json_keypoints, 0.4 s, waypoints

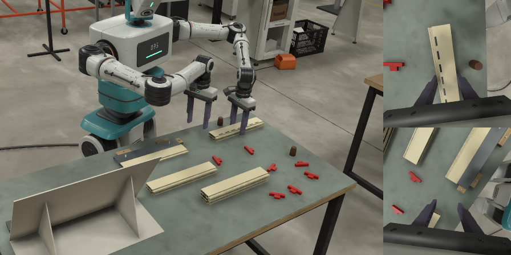R 349 44 98, 0 0 -100, -100 0 0, 65. L 441 243 15, -1 0 -100, -93 36 0, 55. Base. Camera 1138 -1344 1006, -44 74 -50, 84 54 8
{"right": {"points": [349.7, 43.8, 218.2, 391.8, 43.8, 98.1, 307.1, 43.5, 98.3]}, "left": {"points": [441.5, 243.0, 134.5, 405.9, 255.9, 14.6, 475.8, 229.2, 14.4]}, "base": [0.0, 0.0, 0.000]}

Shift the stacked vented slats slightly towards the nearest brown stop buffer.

{"right": {"points": [349.1, 43.6, 218.1, 392.1, 43.5, 98.3, 307.4, 43.9, 97.9]}, "left": {"points": [430.7, 239.2, 173.1, 401.1, 250.9, 53.2, 459.9, 228.6, 53.0]}, "base": [0.1, -0.1, 0.000]}
